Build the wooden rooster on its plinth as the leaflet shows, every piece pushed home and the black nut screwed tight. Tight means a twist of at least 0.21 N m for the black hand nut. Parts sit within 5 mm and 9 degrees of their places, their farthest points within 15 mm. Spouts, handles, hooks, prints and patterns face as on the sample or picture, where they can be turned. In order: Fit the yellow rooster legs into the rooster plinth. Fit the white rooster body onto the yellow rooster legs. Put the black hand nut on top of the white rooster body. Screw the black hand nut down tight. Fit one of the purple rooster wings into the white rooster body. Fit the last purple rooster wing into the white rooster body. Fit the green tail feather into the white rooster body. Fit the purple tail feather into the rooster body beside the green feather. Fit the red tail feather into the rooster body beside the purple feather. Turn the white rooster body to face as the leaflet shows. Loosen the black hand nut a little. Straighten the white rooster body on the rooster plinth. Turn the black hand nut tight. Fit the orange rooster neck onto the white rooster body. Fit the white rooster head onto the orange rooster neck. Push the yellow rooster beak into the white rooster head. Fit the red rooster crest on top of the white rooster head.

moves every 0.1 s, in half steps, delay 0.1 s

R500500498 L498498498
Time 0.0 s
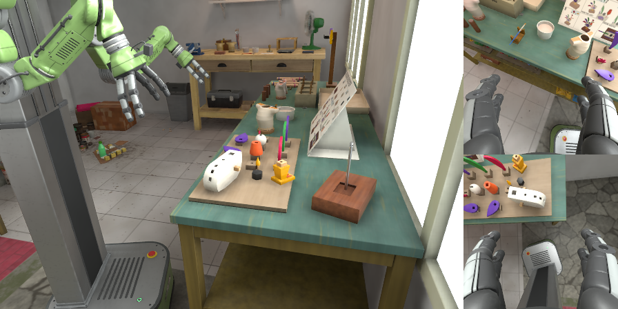C525 R447556453536593501474511404126t518426647i518574647m482574647r482426647e359537450 L468570621567574502512491401126t518574647i518426647m482426647r482574647e388550558

R510496494t500506500i500494500m500494500r500506500 L496492506
R528490490t500512500i500489500m500489500r500511500 L494480520502502504500
R552484480t500511500i500489500m500489500r500511500 L488462538504502508500
R578480469496502500500t500509499i500489499m500489499r500511499 L482448556506504510500
R588488451488506498500t500506500i500489500m500489500r500511500 L480438566508504512500
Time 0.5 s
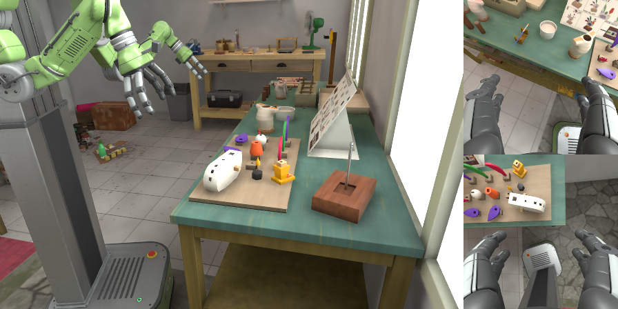C525 R455554450535594501474511404109t518438647i518562647m482562647r482438647e366537451 L466565626564576502511493401126t518574647i518426647m482426647r482574647e390549562

R584506437480510498500t500505500i500489500m500489500r500511500 L480434570508504512500
R574520424472512496500t500506500i500488500m500488500r500512500 L482442560506504510500
R569522416466512494500t500507500i500489500m500489500r500511500 L484456542504502508500
R567518416462512492500t500508500i500489500m500489500r500511500 L488474524504500506500
R569514418462512492500t500508500i500488500m500488500r500512500
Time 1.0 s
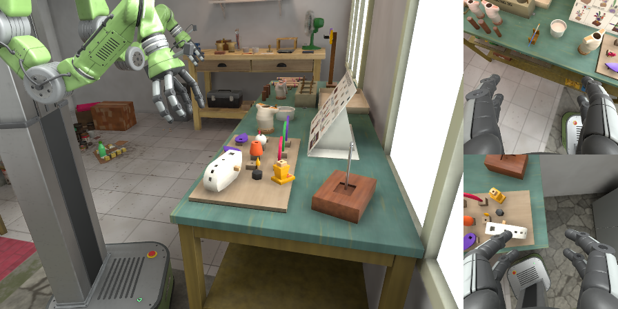C525 R476556432536590477466490406082t518448647i518546647m482546647r482454647e386539451 L462552641558582504508499400126t518574647i518426647m482426647r482574647e397541578

R571506420462510490500t500508500i500488500m500488500r500512500
R572500422460506488500t500509500i500488500m500488500r500512500 L498498496
R572492430460502486500t500509500i500495500m500495500r500505500
R572484438462500486500t500511500i500495500m500495500r500505500
R574476444462498484500t500512500i500496500m500496500r500504500
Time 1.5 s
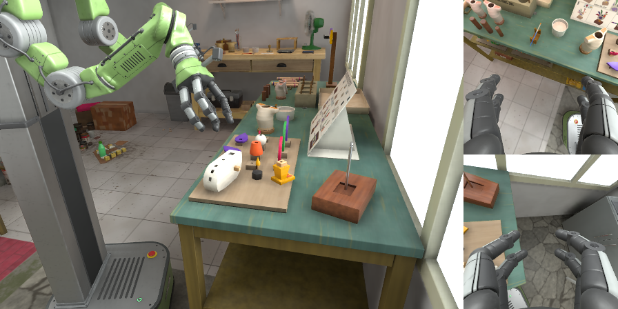C525 R496556411541574447458464417055t518461647i518532647m482532647r482468647e399542450 L461551642557582505509500400126t518574647i518426647m482426647r482574647e397540579

R576472450462496482500t500504500i500493499m500493499r500507499
R578468461464492482500t500515496i500474492m500474492r500526492
R578464469464488482500t500504500i500499500m500499500r500501500
R578460479466484482500t500512498i500489497m500489497r500511497
R580458489468482482500t500496501i500513503m500513503r500487503
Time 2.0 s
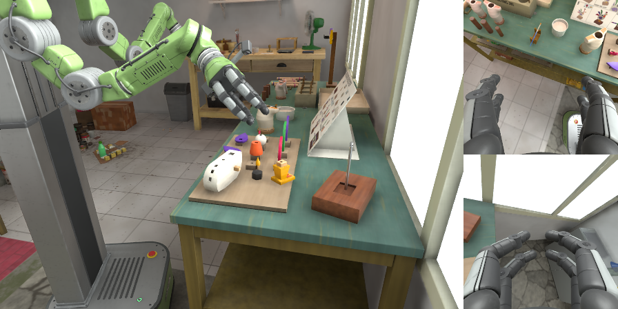C525 R517547400553548430456445429026t518476645i518517644m482517644r482483644e410543449 L461551642557582505509500400126t518574647i518426647m482426647r482574647e397540579

R580458501470478480500t500496501i500509502m500509502r500491502
R578458508470476480500
R576460518472474482500t500498501
R574460526476470484500
R572464536478468486500
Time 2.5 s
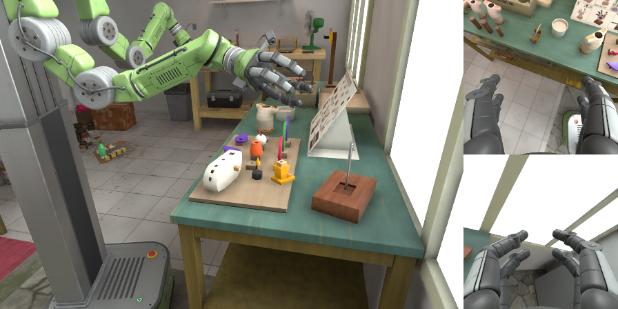C525 R538536401571521433460434437039t518472647i518527647m482527647r482473647e418543449 L461551642557582505509500400126t518574647i518426647m482426647r482574647e397540579

R568466542478468486500
R564472550480466488500
R558474556482464488500
R552480562484462490500
R548484568486460494500
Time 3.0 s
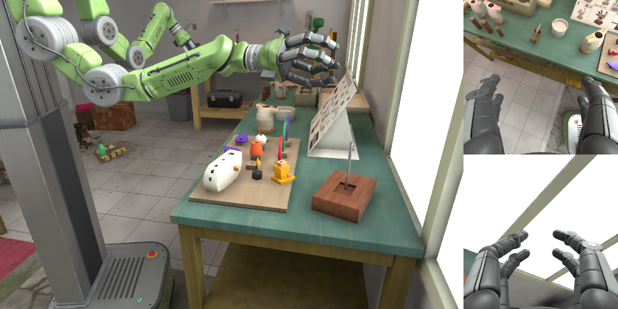C525 R556528414589502454470426439039t518472647i518528647m482528647r482472647e424541448 L461551642557582505509500400126t518574647i518426647m482426647r482574647e397540579

R544488572486460496500
R538492574488460496500
R526496562490466498500
R512498542494476498500
R508500528496484498500
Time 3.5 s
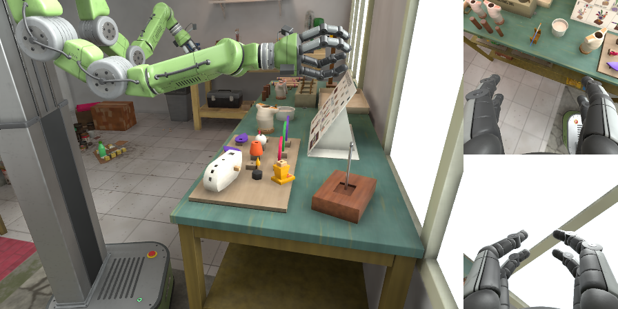C525 R566525431598496483487420441039t518472647i518528647m482528647r482472647e427536448 L461551642557582505509500400126t518574647i518426647m482426647r482574647e397540579

R510504522498488500500
R506500522498490500500
R502500522498488500500
R502500520498488500500
R500498526496484502500
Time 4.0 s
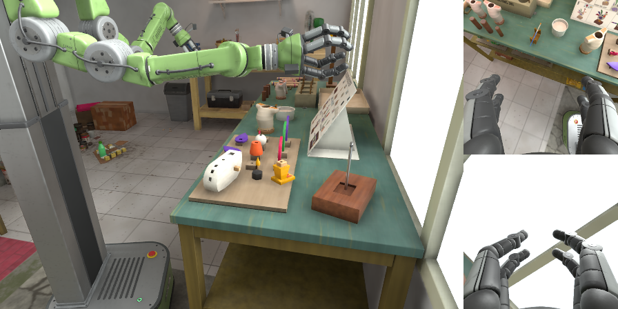C525 R568525437600495492492419442039t518472647i518528647m482528647r482472647e428526448 L461551642557582505509500400126t518574647i518426647m482426647r482574647e397540579

R500502540496478504500e516430498
R504508550494474504500e514476498
R504516558494470506500e514494498
R502518564492466508500e514494498
R496522568492464510500e514494498
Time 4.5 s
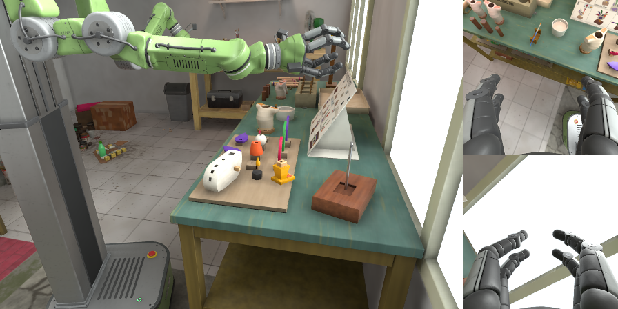C525 R569527450599499514507416446039t518472647i518528647m482528647r482472647e432511447 L461551642557582505509500400126t518574647i518426647m482426647r482574647e397540579

R488524568492464512500e514496498
R482526566492462512500e512494498
R476530562490464514500e512496498
R472532558490464516500e510500498
R468534554490464518500e510506498 Le502500502
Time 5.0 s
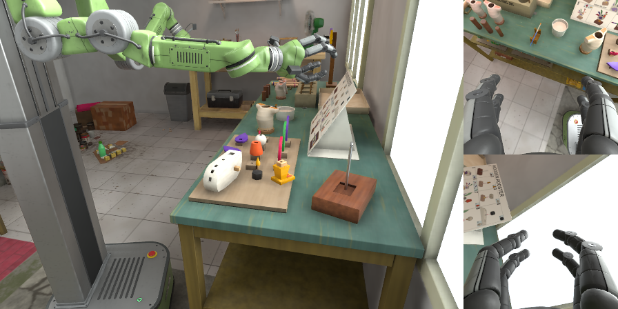C525 R565535469589512544531414459039t518472647i518528647m482528647r482472647e434510447 L461551642557582505509500400126t518574647i518426647m482426647r482574647e397540579

R464536550490466518500e510510498 Le502498500
R460536544490468518500e508510498 Le500496500
R454538538488468520500e508512498 Le500496500
R450538532488468520500
R460530522490476516500 L498498498
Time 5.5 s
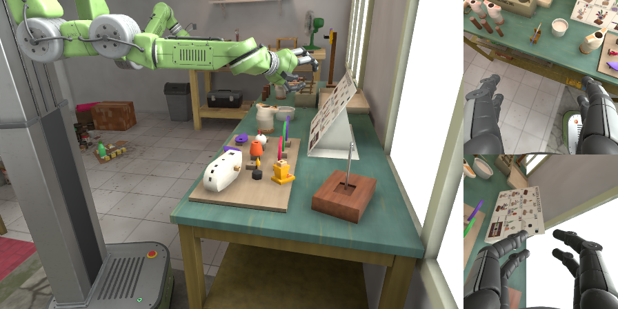C525 R555546482569531565555419481039t518472647i518528647m482528647r482472647e435512447 L461551642557582505509500400126t518574647i518426647m482426647r482574647e397540579

R478514510494488510500
hold
R498498498500498500500
hold
hold
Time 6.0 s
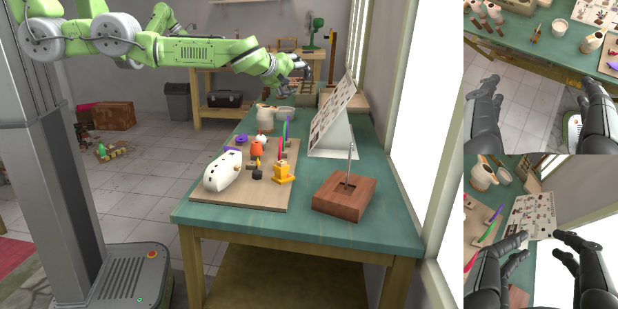C525 R551549484562538569561421489039t518472647i518528647m482528647r482472647e436511447 L461551642557582505509500400126t518574647i518426647m482426647r482574647e397539579

hold
hold
R496496498 L496496496
hold
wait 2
R476516506494490510500
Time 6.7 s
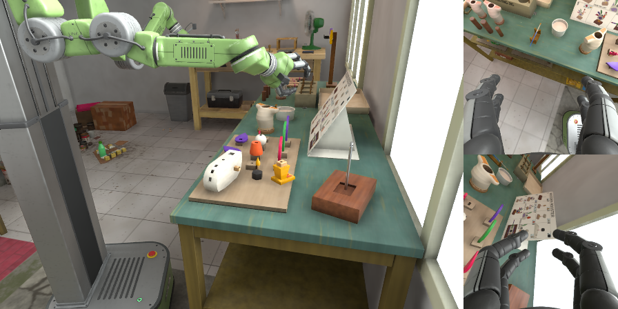C525 R551549484562537569561421489039t518472647i518528647m482528647r482472647e436511447 L461551642557582505509500400126t518574647i518426647m482426647r482574647e397539579

R454532512488478518500
R442540510484474522500
R440542504482474524500
R438540496480474524500
R436538490478476524500
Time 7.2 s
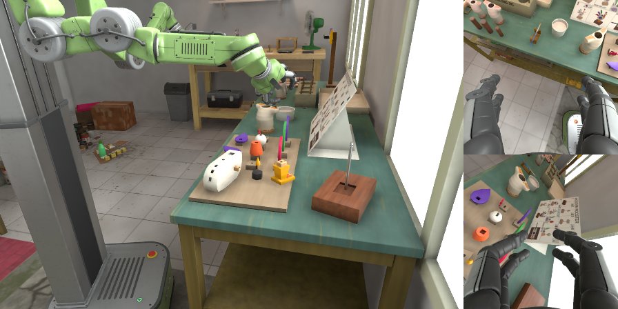C525 R538558486541555573573432510039t518472647i518528647m482528647r482472647e437509447 L461551642557582505509500400126t518574647i518426647m482426647r482574647e397539579

R438538482478478524500
R438536476476478526500
R438532470476480526500
R438530464474480524500
R442528458472482522500
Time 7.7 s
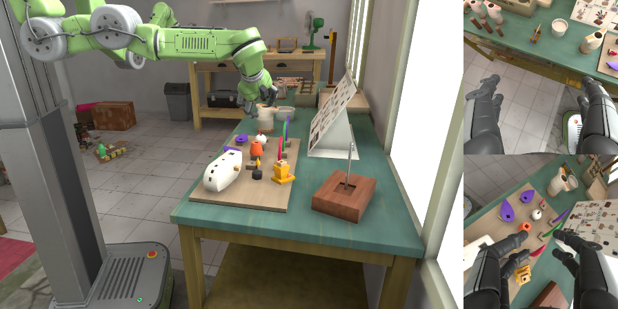C525 R522568480514575565581454537039t518472647i518528647m482528647r482472647e437507446 L461551642557582505509500400126t518574647i518426647m482426647r482574647e397539579

R444524452472484522500
R444520446470484522500
R448516442468484522500
R452512440468486520500
R456508440470488518500
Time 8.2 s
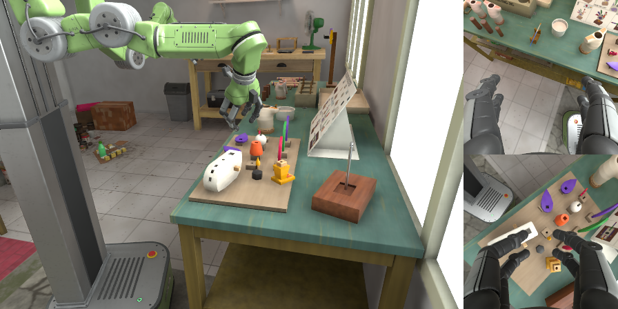C525 R507574467490590543580482557039t518472647i518528647m482528647r482472647e437506446 L461551642557582505509500400126t518574647i518426647m482426647r482574647e397539579

R464506450474492514500
R474502462482494510500
R486500480490496506500
R494500492
hold
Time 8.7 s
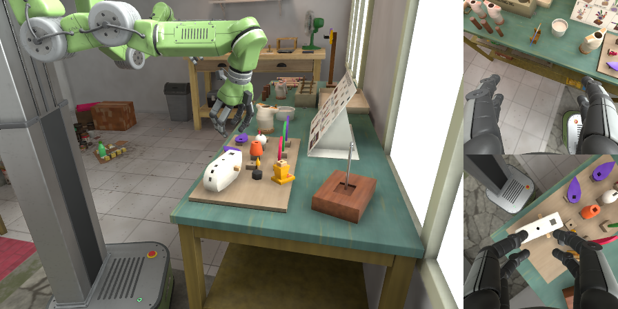C525 R501576457480594527578499563039t518472647i518528647m482528647r482472647e437506446 L461551642557582505509500400126t518574647i518426647m482426647r482574647e397539579

hold
R498498498
B506500499
B516501497
B527502495
B536502493
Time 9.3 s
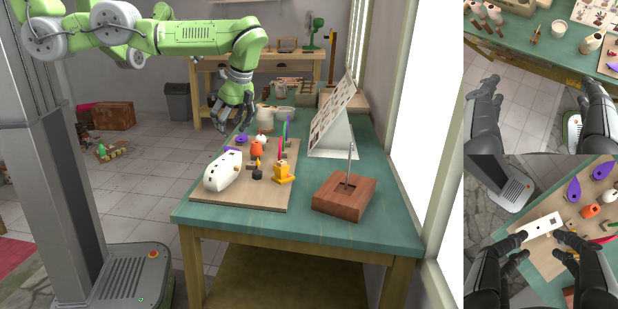C525 R502575456480594527578499563039t518472647i518528647m482528647r482472647e440506446 L463550642557582505508500400126t518574647i518426647m482426647r482574647e400539579

B544502491
B550502490
B552503490
B550503491
B546502491
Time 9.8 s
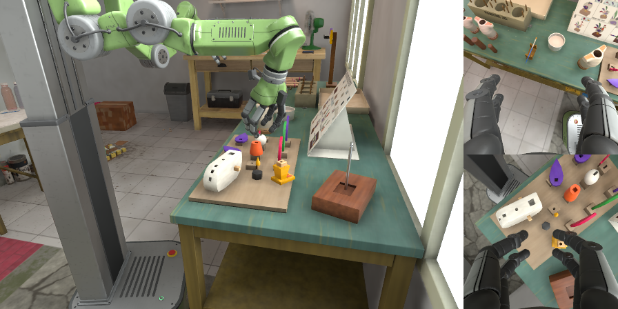C525 R525576454480594527580499560039t518472647i518528647m482528647r482472647e461506446 L492551641557582503505500400126t518574647i518426647m482426647r482574647e425539580

B540502492
B532501494
B521501496
B510500498
hold
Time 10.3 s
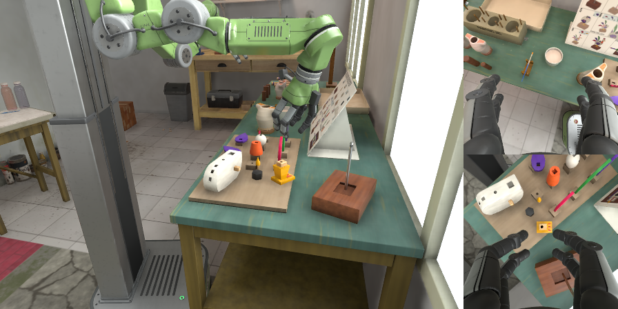C525 R543576452481594528581499558039t518472647i518528647m482528647r482472647e478506446 L515551639557582502503500400126t518574647i518426647m482426647r482574647e446539580

hold
hold
hold
hold
hold
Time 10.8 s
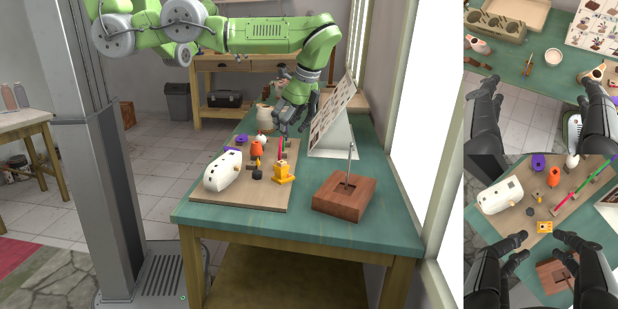C525 R542575452481594528581499558039t518472647i518528647m482528647r482472647e479506445 L514550639557582502503500400126t518574647i518426647m482426647r482574647e447539580

hold
hold
hold
R496510498e504514500 Le502498500
R500528500e504532500 L498498498e502496500
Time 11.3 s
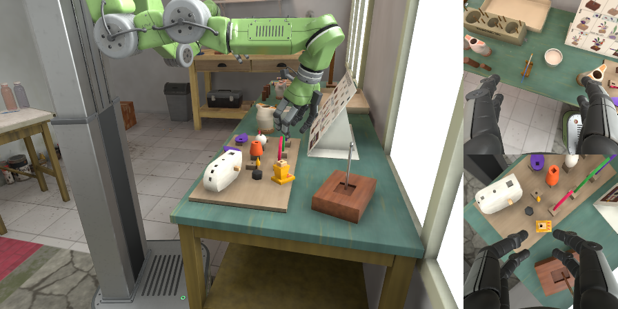C525 R543576452481594528581499558039t518472647i518528647m482528647r482472647e479506445 L515551639557582501503500400126t518574647i518426647m482426647r482574647e447539580

R502550502e504524500 Le502500502
R502566502
R498572504
R496570506
R494554508
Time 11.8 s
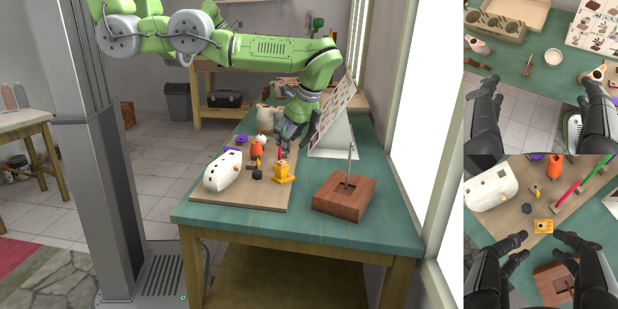C525 R543589453481594528581499558039t518472647i518528647m482528647r482472647e481512445 L515551639557582501503500400126t518574647i518426647m482426647r482574647e447539580

R492538506
R494518502
R496506500
hold
hold
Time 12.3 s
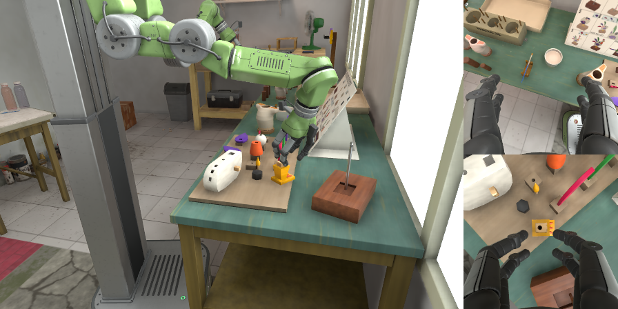C525 R543598454481594528581499558039t518472647i518528647m482528647r482472647e481517446 L515551639557582502503500400126t518574647i518426647m482426647r482574647e447539580

R498516504e500516502 Le502498500
R495534510500502500500t500503500i500497500m500497500r500503500e502530506 Le500496500
R493544512t500509500i500491500m500491500r500509500
R493538512t500512500i500488500m500488500r500512500
R492524506t500512500i500488500m500488500r500512500
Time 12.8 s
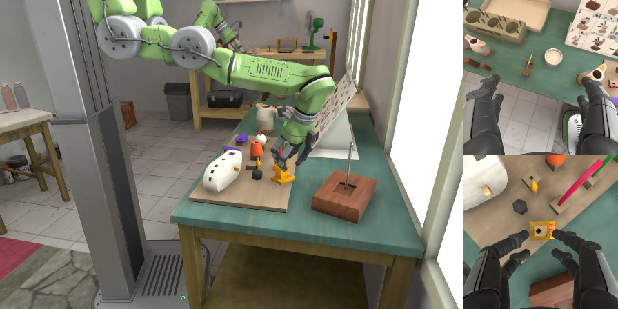C525 R542604456481594528582499557034t518476647i518525647m482525647r482475647e481521447 L515551639557582501503500400126t518574647i518426647m482426647r482574647e447539580

Rt500504499i500497499m500497499r500503499e498520504
R496500500500500500500t500513494i500479491m500482492r500518492e498518502 Le502498500
Rt500525485i500462477m500467479r500533479
R498500498t500534479i500452466m500459470r500541470
Rm500468477r500532477
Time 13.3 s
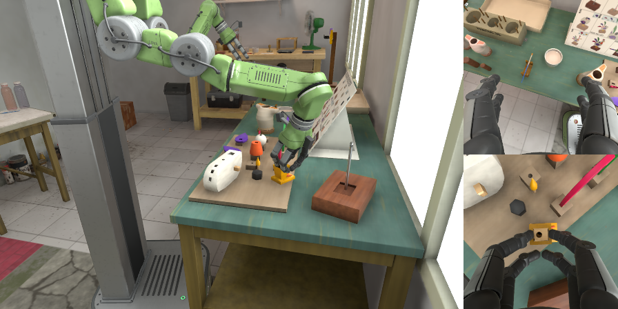C525 R541607457481594528582499558021t518483646i518520647m482505641r482495641e480525447 L515551639557582502503500400126t518574647i518426647m482426647r482574647e447539580

Rm500469478r500531478
hold
hold
R500480498500502500500
R502462498500506500500
R506458494500516500500
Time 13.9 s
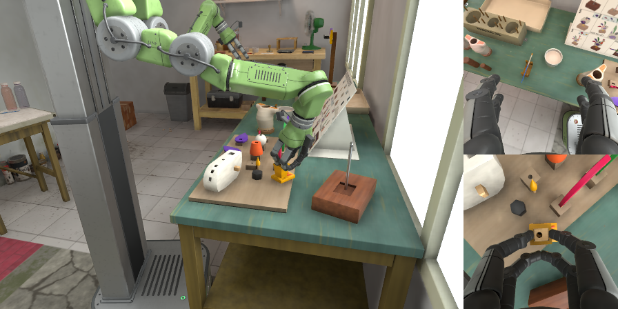C525 R542605457481594528582499557021t518483646i518520647m482505641r482495641e480524447 L515551639557582502503500400126t518574647i518426647m482426647r482574647e447539580

R508466492500528500500
R511470489500534500500
R511474487500538500500
R513478487500538500500
R513480489500540500500
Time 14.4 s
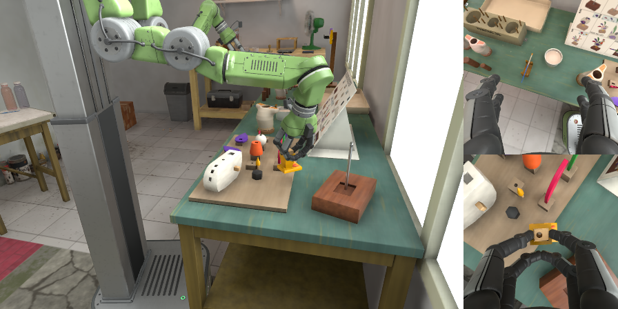C525 R545597455490594532595499532021t518483646i518520647m482505641r482495641e477521446 L515551639557582502503500400126t518574647i518426647m482426647r482574647e447539580

R513478489502540500500
R511478487502538500500
R513478489500538500500
R513478489500538500500
R513478489500540500500
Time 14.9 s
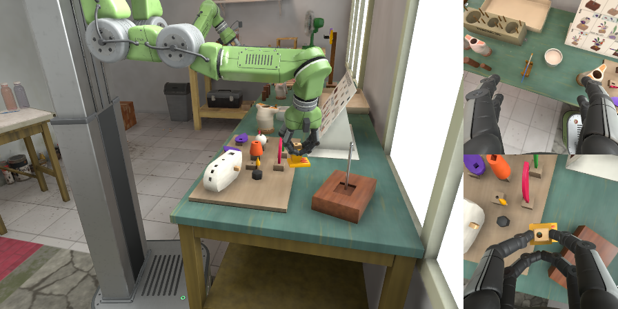C525 R549592452501594534600500498021t518483646i518520647m482505641r482495641e474519445 L515551639557582502503500400126t518574647i518426647m482426647r482574647e447539580

R513478489500540500500
R513478489500538500500
R511478489500538498500
R511478489500540498500
R513478489502540500500e488502503 Le500498500
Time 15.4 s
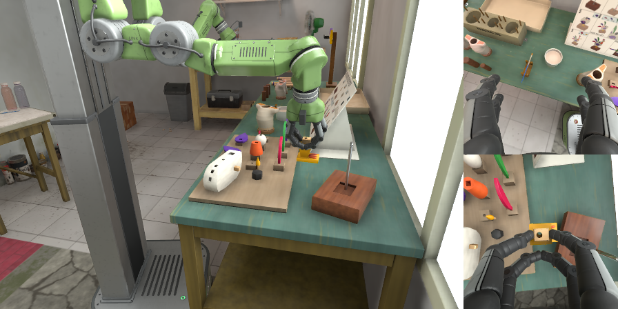C525 R553586450513594531593499463021t518483646i518520647m482505641r482495641e470517445 L515551639557582502503500400126t518574647i518426647m482426647r482574647e447539580

R513478489500538500500
R513480489500538500500
R514478491500538498500
R514478491500540500500
R512478491500540500500
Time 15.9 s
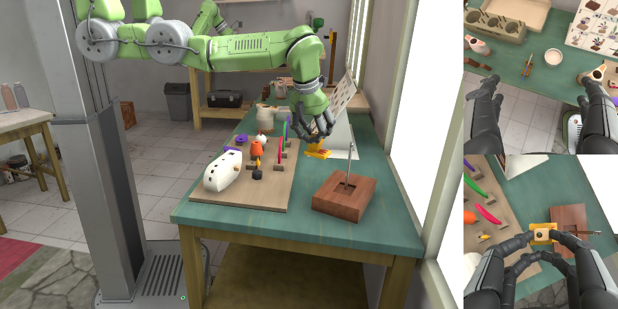C525 R558581447523594525574499433021t518483646i518520647m482505641r482495641e467517446 L515551639557582501503500400126t518574647i518426647m482426647r482574647e447539580

R513478489500538500500
R513478489500538498500
R513478489500538498500
R514478491500540500500
R514478491500540500500
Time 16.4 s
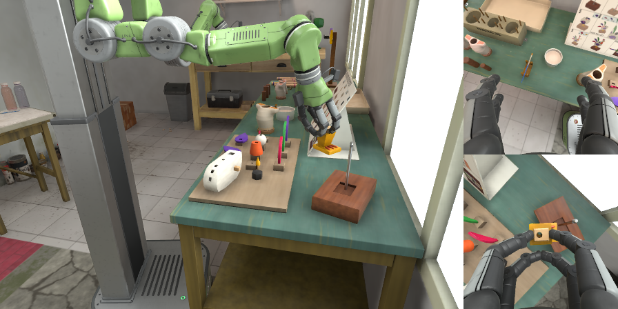C525 R562575445531594515546499411021t518483646i518520647m482505641r482495641e466515447 L515551639557582502503500400126t518574647i518426647m482426647r482574647e447539580

R514478491500538500500
R514478491500538500500
R515478489500538498500
R513478489500540498500
R513478489500540500500
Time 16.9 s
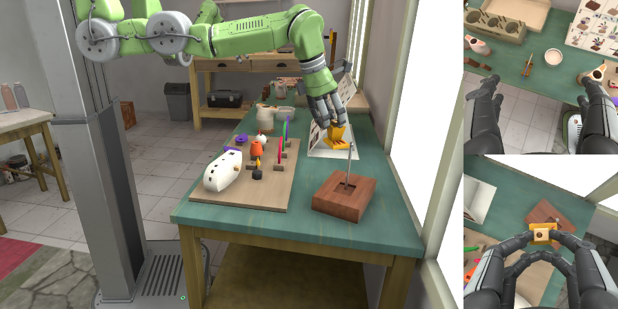C525 R566570442534594504512499401021t518483646i518520647m482505641r482495641e468512448 L515551639557582502503500400126t518574647i518426647m482426647r482574647e447539580

R516478491500540500500
R514478491500538500500
R514480491500536500500
R514480491500536498500
R514482491500534498500
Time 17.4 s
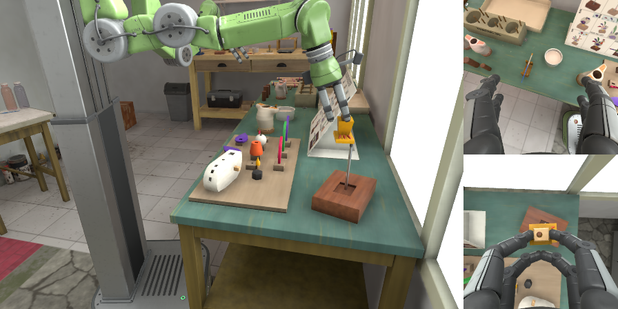C525 R571565440533594492478499403021t518483646i518520647m482505641r482495641e472508450 L515551639557582502503500400126t518574647i518426647m482426647r482574647e447539580

R511484489500534500500
R510488491500532500500
R510492491500530500500
R510496493500526500500
R508504494500522500500
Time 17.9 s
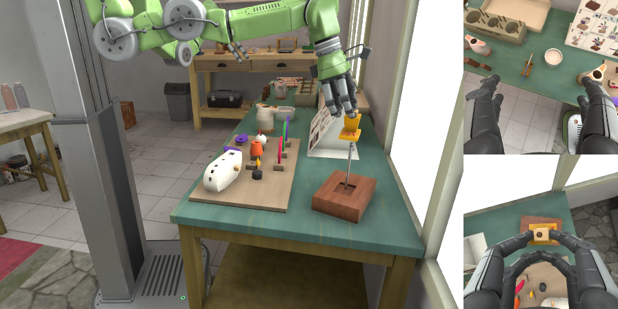C525 R574562437530594483450500413021t518483646i518520647m482505641r482495641e477505451 L515551639557582502503500400126t518574647i518426647m482426647r482574647e447539580

R504512496500516498500
R502510496
hold
R498498498500500500500
R496498498
hold
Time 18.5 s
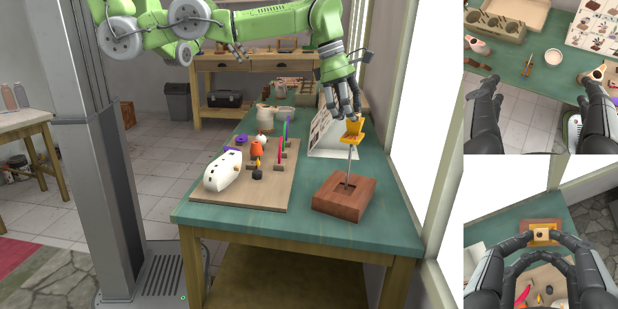C525 R575564437529594480443500418021t518483646i518520647m482505641r482495641e480504451 L515551639557582502503500400126t518574647i518426647m482426647r482574647e447539580

R496506500498502500500
R496512502496502502500e506510506
R496518502496502502500e508518506 Le502502502
R498516500e506520504 Le502498502
R498514500
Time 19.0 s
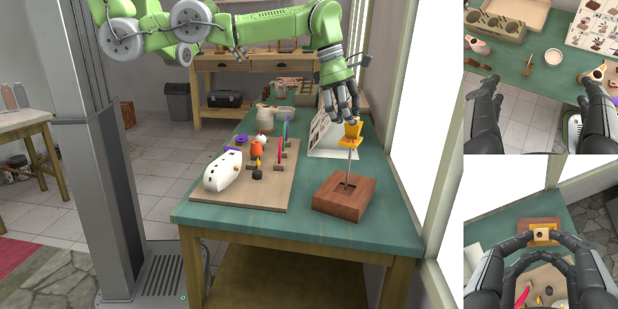C525 R575567437527594477441497419021t518483646i518520647m482505641r482495641e481506452 L515551639557582502503500400126t518574647i518426647m482426647r482574647e447539580

R498514498
hold
hold
hold
R498522498
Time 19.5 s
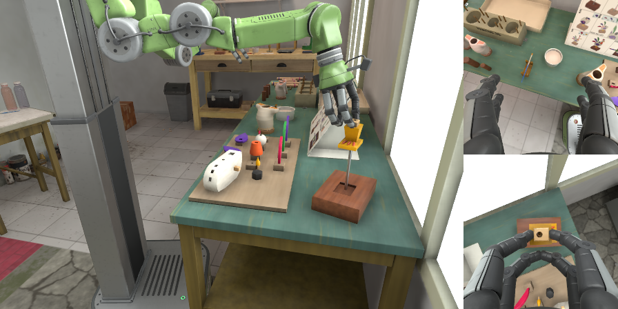C525 R575568437528593477441498419021t519483646i518520647m482505641r482495641e481508452 L515551639557582501503500400126t518574647i518426647m482426647r482574647e447539580

R498542498
R496566498500500502500
R496580498
R496592498500498502500
R498594498
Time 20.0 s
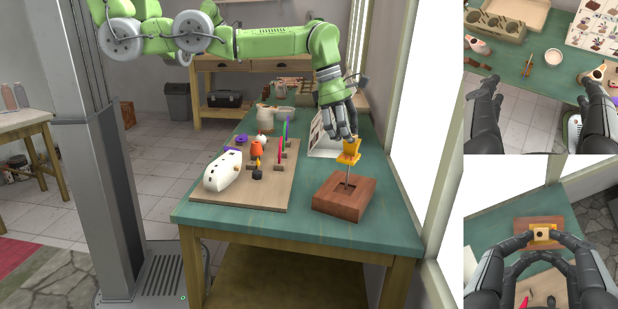C525 R575580437528593476441497419021t519483646i518520647m482505641r482495641e481512452 L514551639557582501503500400126t518574647i518426647m482426647r482574647e447539580

R498590496
R498582496
R498566496
R498552496
R498540496
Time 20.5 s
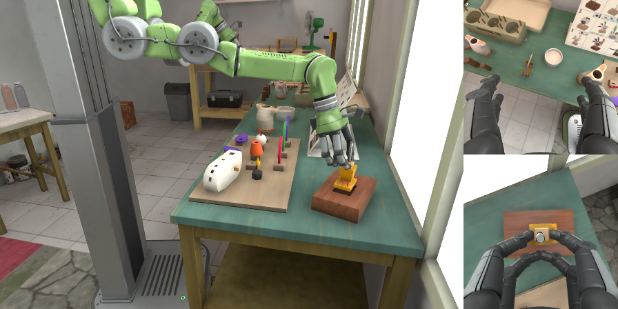C525 R575598438527593476442497419021t518483646i518520647m482505641r482495641e484519452 L515551639557582501503500400126t518574647i518426647m482426647r482574647e447539580

R498534494
R500530494
R500528494
hold
hold
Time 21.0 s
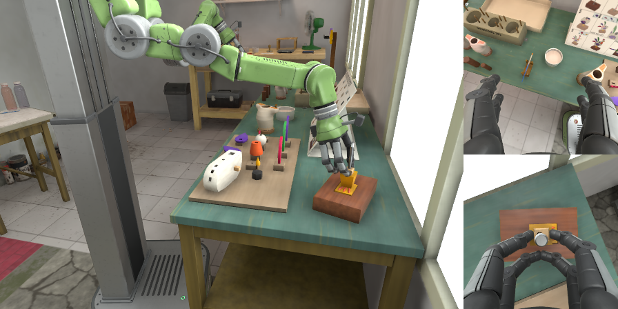C525 R576602438529593476442497419021t518483646i518520647m482505641r482495641e486520452 L514551639557582501503500400126t518574647i518426647m482426647r482574647e447539580

hold
hold
R492526494
hold
hold
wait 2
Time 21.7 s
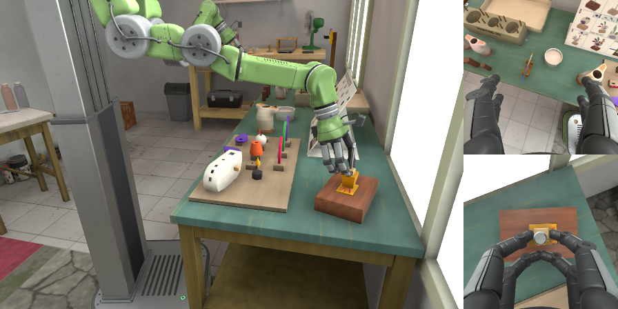C525 R577602437529593476442497419021t518483646i518520647m482505641r482495641e486520452 L514551639557582501503500400126t518574647i518426647m482426647r482574647e447539580

hold
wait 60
R492518496502500504500
R494512496502500502500t500526486i500460476m500478487r500522487e496510500
R496504496502500500500t500508496i500483492m500501500r500499500e492514500
R498498498500502500500t500492500i500503499m500519505r500481505e492514500 Le500500502
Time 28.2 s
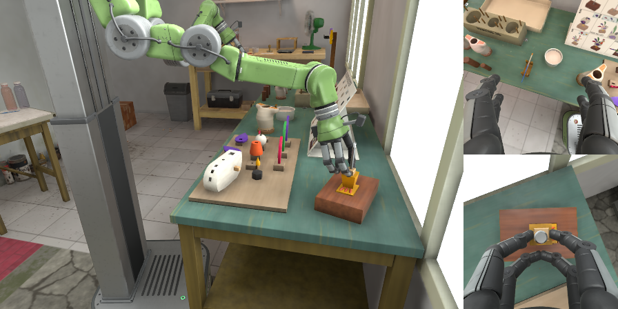C525 R577602437529592475442497419021t518483646i518520647m482505641r482495641e485521452 L515551639557582501503500400126t518574647i518426647m482426647r482574647e447539580

R498496498t500490501i500508500m500522506r500478506
Rt500489501i500509500
Rm500510502r500490502
Rt500498500i500502500
Rt500501500
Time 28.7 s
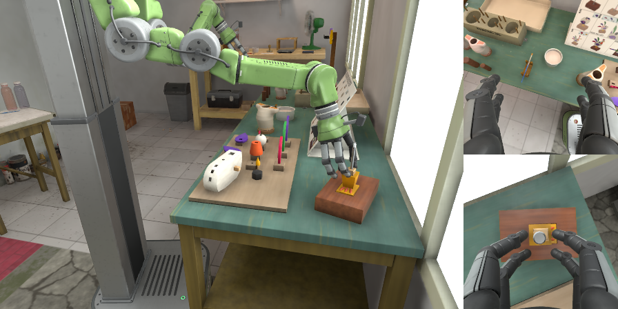C525 R577602437529592475441496419040t518472646i518527646m482526647r482474647e484523453 L515551639557582501503500400126t518574647i518426647m482426647r482574647e447539580

hold
hold
R498496500
R492480502
R486462507500498500500t500497500i500503500m500503500r500497500
R476452509498492502500t500492500i500509500m500508500r500492500
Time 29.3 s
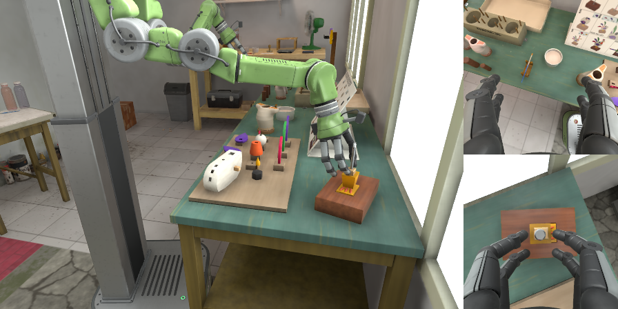C525 R576599437529592475441497419039t518473646i518527646m482527647r482473647e484522453 L515551639557582502503500400126t518574647i518426647m482426647r482574647e447539580

R473450512496486506500t500488500i500512500m500512500r500488500
R473466512496476508500
R474486509497466510500
R476500505497462512500
R478500505495462510500
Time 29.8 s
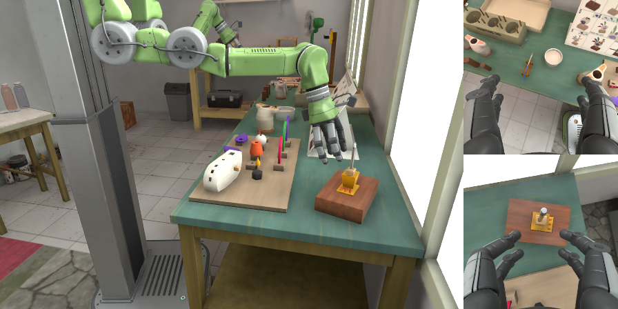C525 R570591441528593478460491409062t518461646i518539646m482539647r482461647e476521453 L515551639557582501503500400126t518574647i518426647m482426647r482574647e447539580

R476500505495462510500
R474500505497462510500
R476498505497462510500
R476498505497462510500
R476498505497462510500
